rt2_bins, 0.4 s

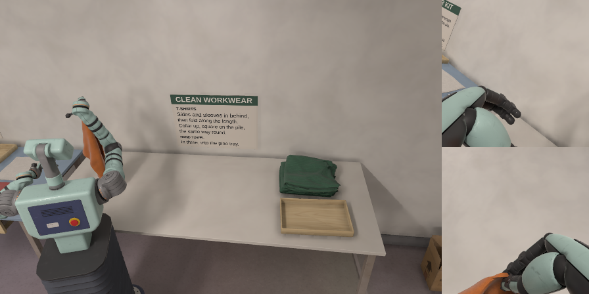R 528 -72 622, 61 7 -79, 78 9 61, 0, tips 12 33 105, 18 41 105, 3 41 106. L 471 171 319, 45 -85 -26, -88 -47 0, 45, tips 13 -10 104, 18 -68 105, 4 -68 105. Base. Camera -1296 -610 1449, 83 -9 -55, -15 -99 -6

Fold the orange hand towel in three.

0 127 128 128 128 128 128 255 128 128 128 128 128 128 128 128 128 127 127 129 128 128 128 113 128 128 128 128 128 128 128 128 128 128 128 128
